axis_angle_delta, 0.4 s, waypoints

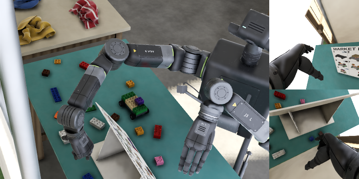R 509 -465 179, -12 -51 -85, -1 86 -52, 72, tips 15 -12 123, 15 106 124, 6 44 75, -10 40 66, -21 39 59. L 501 -59 397, -1 0 -100, -100 0 1, 96, tips 15 12 123, 21 -106 124, 4 -106 125, -13 -107 122, -28 -104 102. Base. Camera 1248 29 1341, -67 -26 -69, -43 90 8

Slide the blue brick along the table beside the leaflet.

right position: 0.1 0.2 -6.2; rotation: 0.16 0.16 0.97 0.5; gripper: 7.2; thumb: 0.0 0.0 0.0; index: 0.0 0.0 0.0; middle: 0.0 0.0 0.0; ring: 0.0 0.0 -0.1; little: 0.0 0.0 0.0
left position: 0.0 0.0 0.0
base: 0.0 0.0 0.0
